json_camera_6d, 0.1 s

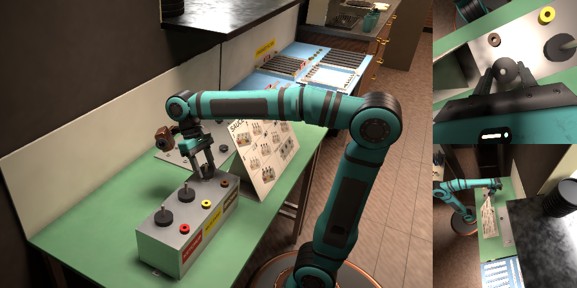R -35 85 1172, 31 91 26, -64 40 -66, 53. Base. Camera 1666, 3 -84 -54
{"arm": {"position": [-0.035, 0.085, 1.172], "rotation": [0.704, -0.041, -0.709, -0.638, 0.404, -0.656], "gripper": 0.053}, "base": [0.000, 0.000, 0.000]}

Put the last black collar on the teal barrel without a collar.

{"arm": {"position": [-0.035, 0.090, 1.175], "rotation": [0.703, -0.042, -0.710, -0.638, 0.405, -0.655], "gripper": 0.068}, "base": [0.000, 0.000, 0.000]}
